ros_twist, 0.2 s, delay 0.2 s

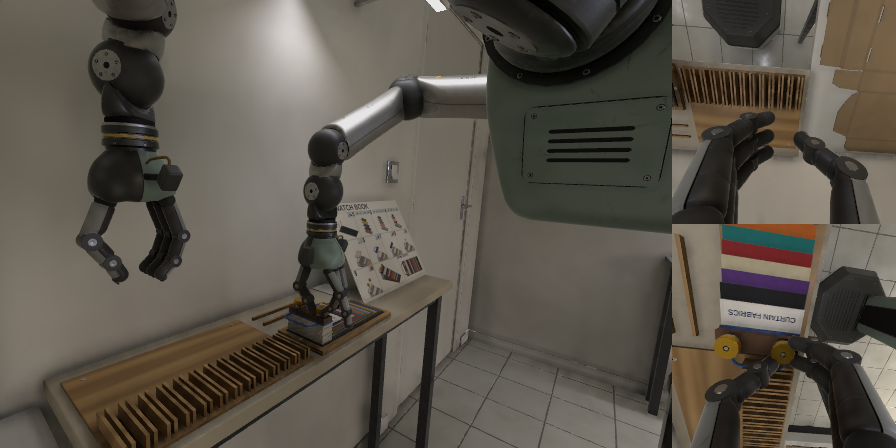R 453 18 904, 0 1 -100, -98 -22 0, 10, tips 0 -15 143, 23 14 145, 0 13 145, -23 77 145. L 484 335 1040, -1 0 -100, -1 100 0, 21, tips 0 20 144, 23 -19 147, 0 -19 147, -23 -18 146. Base. Camera 28 496 1166, 63 -77 -14, -77 -64 5

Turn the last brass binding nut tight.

right_twist: {linear: {x: 0.003, y: 0.001, z: 0.000}, angular: {x: 0.00, y: 0.00, z: -0.34}}
right_gripper: {position: 0.000}
right_thumb: {thumb_x: 0.000, thumb_y: 0.000, thumb_z: 0.000}
right_index: {index_x: 0.000, index_y: 0.000, index_z: 0.000}
right_middle: {middle_x: 0.000, middle_y: 0.000, middle_z: 0.000}
right_ring: {ring_x: 0.000, ring_y: 0.000, ring_z: 0.000}
left_twist: {linear: {x: 0.000, y: 0.000, z: 0.000}, angular: {x: 0.00, y: 0.00, z: 0.00}}
left_gripper: {position: 0.022}
left_thumb: {thumb_x: 0.000, thumb_y: 0.000, thumb_z: 0.000}
left_index: {index_x: 0.000, index_y: 0.000, index_z: 0.000}
left_middle: {middle_x: 0.000, middle_y: 0.000, middle_z: 0.000}
left_ring: {ring_x: 0.000, ring_y: 0.000, ring_z: 0.000}
cmd_vel: {linear: {x: 0.000, y: 0.000}, angular: {z: 0.00}}
